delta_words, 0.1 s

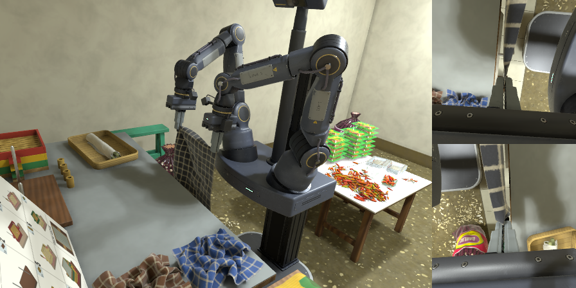R -121 419 1149, -10 99 -8, -80 -13 -59, 2. L 27 418 948, -11 99 -8, 79 13 59, 2. Base. Camera 1390, 3 39 92, 100 -7 0

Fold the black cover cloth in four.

R left 11 down 29 near 8 tipaway 1 tipright 1 open 1 L left 11 down 28 near 8 tipaway 1 tipright 1 close 1 B500500500
